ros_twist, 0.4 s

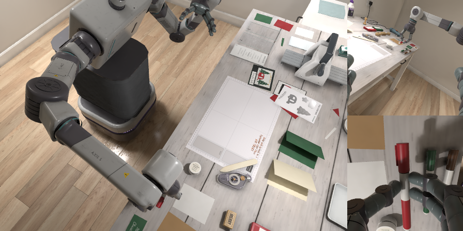R 738 -512 816, 0 1 -100, -100 -3 0, 8, tips 0 -13 145, 12 12 147, -12 12 147. L 519 125 957, 37 -93 -7, -85 -37 37, 126, tips 0 75 145, 12 -74 147, -12 -74 147. Camera 833 -644 1560, -25 45 -86, 87 50 1

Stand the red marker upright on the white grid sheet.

right_twist: {linear: {x: 0.002, y: 0.011, z: 0.010}, angular: {x: 0.01, y: -0.05, z: 0.02}}
right_gripper: {position: 0.000}
right_thumb: {thumb_x: 0.000, thumb_y: 0.000, thumb_z: 0.000}
right_index: {index_x: 0.000, index_y: 0.000, index_z: 0.000}
right_middle: {middle_x: 0.000, middle_y: 0.000, middle_z: 0.000}
left_twist: {linear: {x: 0.001, y: 0.000, z: 0.000}, angular: {x: 0.00, y: 0.00, z: 0.00}}
left_gripper: {position: 0.126}
left_thumb: {thumb_x: 0.000, thumb_y: 0.000, thumb_z: 0.000}
left_index: {index_x: 0.000, index_y: 0.000, index_z: 0.000}
left_middle: {middle_x: 0.000, middle_y: 0.000, middle_z: 0.000}
